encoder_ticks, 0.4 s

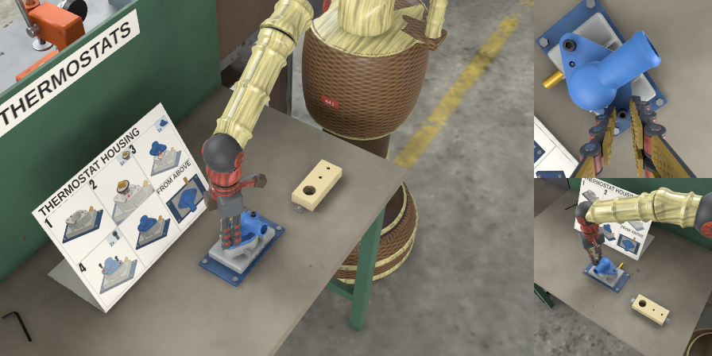R joints -8 59 13 45 0 63 40, 836 116 98, 0 0 -100, 53 85 0, 17. Torso joints 270. Camera 1595 790 1405, -54 -40 -74, -59 81 -1
1955,2714,2196,2559,2047,2764,2505,17,270

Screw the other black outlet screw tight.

1957,2716,2194,2557,2049,2766,1936,0,270
